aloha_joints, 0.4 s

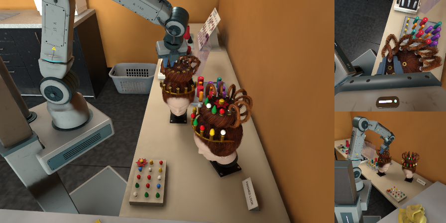R joints 48 13 3 108 31 69 -117, 429 -218 289, 26 43 -86, 85 -53 0, 18. Torso joints 518. Base. Camera -176 -779 674, 57 55 -61, 68 -74 -2
[0.838, 0.226, 0.055, 1.888, 0.537, 1.213, -2.037, 0.16, 0.518, 0.000, 0.000, 0.000]

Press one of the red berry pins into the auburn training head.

[0.850, 0.213, 0.047, 1.863, 0.528, 1.254, -2.034, 0.16, 0.518, 0.000, 0.000, 0.000]
